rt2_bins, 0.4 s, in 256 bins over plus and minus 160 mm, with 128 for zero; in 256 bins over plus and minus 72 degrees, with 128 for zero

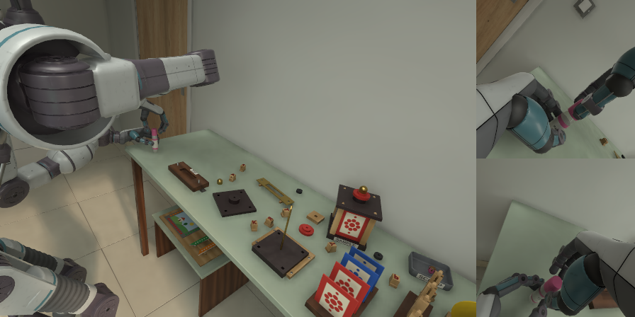R 639 178 125, 0 0 -100, 74 -67 0, 33, tips 22 31 153, 33 85 154, 9 85 154. L 638 189 56, 16 -97 -17, -99 -17 1, 20, tips 22 -37 153, 33 -78 154, 10 -78 154. Base. Camera -214 -753 649, 78 41 -47, 51 -86 10

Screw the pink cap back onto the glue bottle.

0 128 128 128 128 128 129 198 128 132 128 128 125 128 128 125 128 128 128 128 128 128 128 242 128 128 128 128 128 128 128 128 128 128 128 128
